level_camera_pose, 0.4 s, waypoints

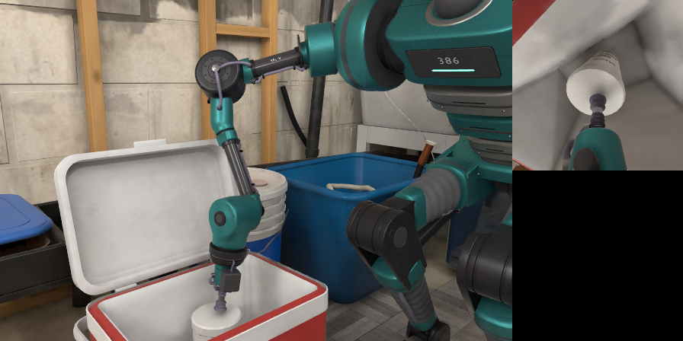R -67 430 700, -14 99 -4, 91 14 38, 40. Camera 675, 0 23 97, 100 0 0
R483608425486599496591514538040

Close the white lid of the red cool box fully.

R479571429484598490592519534040
